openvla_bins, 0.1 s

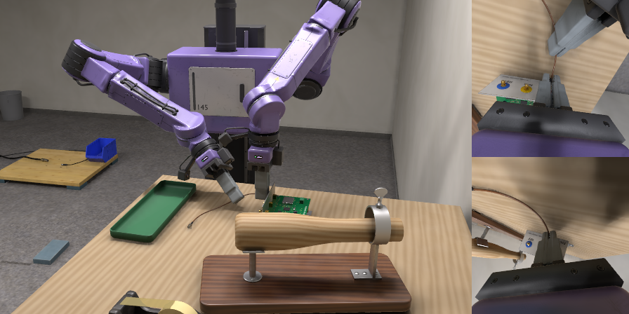R 1 95 1118, 55 79 -27, 31 11 94, 2. L 62 84 1096, 0 93 35, 27 -34 90, 7. Camera 511, -1 -94 -35

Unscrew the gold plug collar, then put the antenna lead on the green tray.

128 128 128 128 128 128 7 128 128 128 115 127 131 0
